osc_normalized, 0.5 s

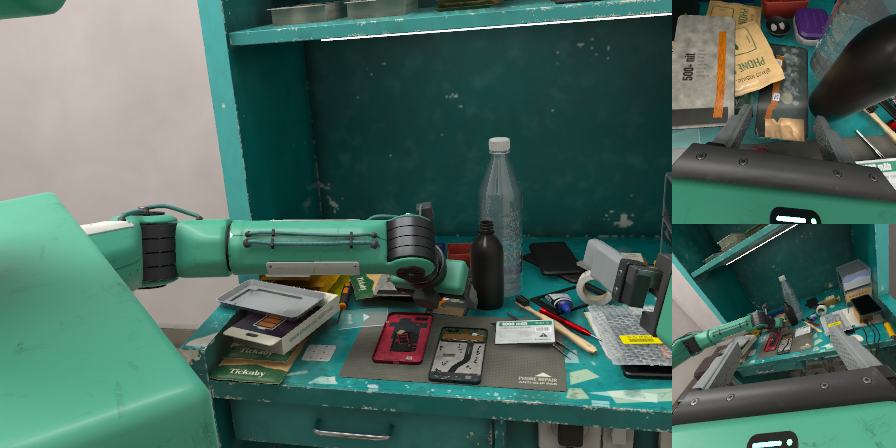R 515 -76 309, 52 85 -13, 81 -53 -24, 110. L 730 471 21, 59 39 -71, 55 -84 0, 77. Camera 96 -348 516, 45 83 -32, 86 -50 -9

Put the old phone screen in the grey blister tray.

[0.001, 0.001, 0.000, 0.000, 0.000, 0.000, -1.00, -0.010, -0.011, -0.029, 0.002, 0.001, 0.105, -0.40]
